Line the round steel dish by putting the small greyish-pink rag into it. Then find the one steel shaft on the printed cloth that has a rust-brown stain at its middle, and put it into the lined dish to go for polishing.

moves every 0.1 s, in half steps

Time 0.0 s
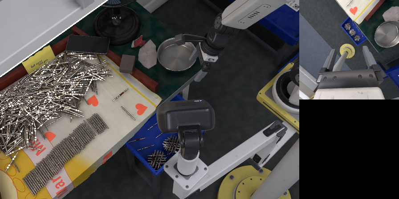C563 R528766409462591486486510599068

hold
R497504506500502500500
R492510513500504502496
R483522528502508502500
R472534547503512504495
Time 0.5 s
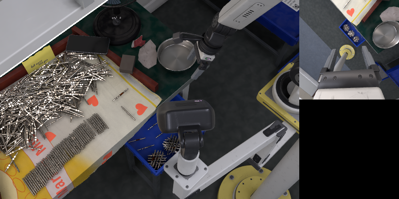C563 R525769413461591488490509599059

R464546564505516505500
R459554574505518507496
R456558577505520507500
R454558579505522507496
R454556579505522507500
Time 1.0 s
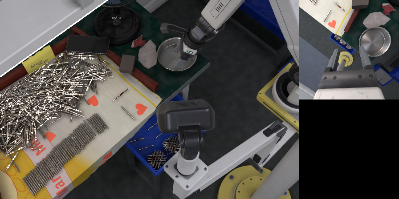C563 R514784433454589499507505600051

R454556579505520507495
R454556579505520507500
R454556579505520509496
R456556579505522509500
R456556579507522507496
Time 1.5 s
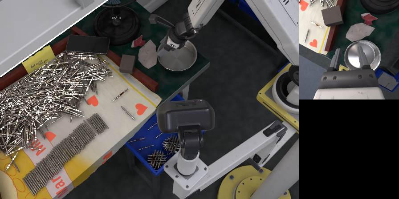C563 R502799453450586512526502597038

R457552575505520507500
R462548568505518507500
R470536553503514504500
R480524534504508502500
R490512519502504502500
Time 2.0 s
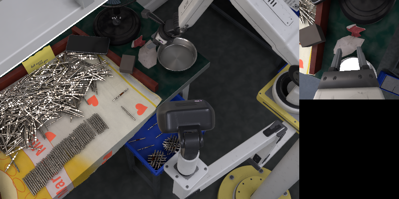C563 R494809467448583521537500593038

hold
hold
R498500500
R494510497500498500500
R491524495500494500500
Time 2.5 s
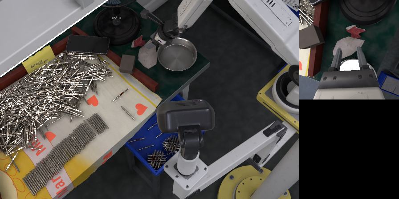C563 R493811467448583520537500593038

R483544490500490500500
R479560487500488500500
R483558490500490500500
R491544495
R496530498
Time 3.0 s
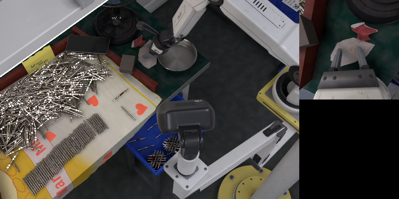C563 R490824465447583516530500595038

R500522500
R500512500
R502504500500500498490
R500506500500500498490
R500506500498500498490
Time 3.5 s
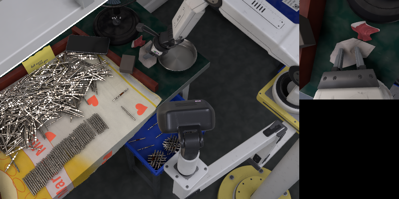C563 R489825465447583517529500596021

R502504500498500498490
R502506500500500498490
hold
R502504498498500498496
hold
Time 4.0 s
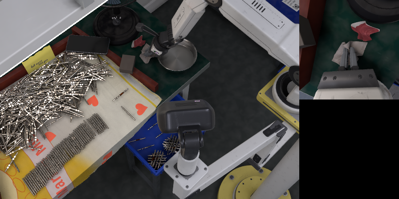C563 R489825465448584516529500596005

R502506498498500498504
hold
hold
hold
R502506500500500498495
hold
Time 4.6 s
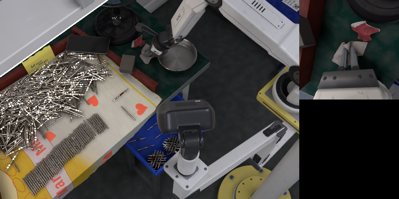C563 R489825465448584516529500596002

hold
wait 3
R502494498
R502478498
R500450500
R502426498500498502500
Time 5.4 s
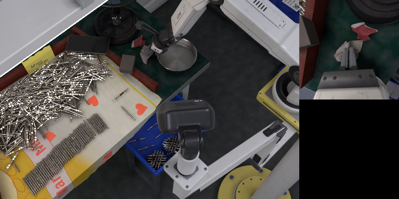C563 R490820465449584516529500596002

R517412496501496506500
R537414490501496508500
R567442482501494508500
R587474476503494506500
R591498477503494506500
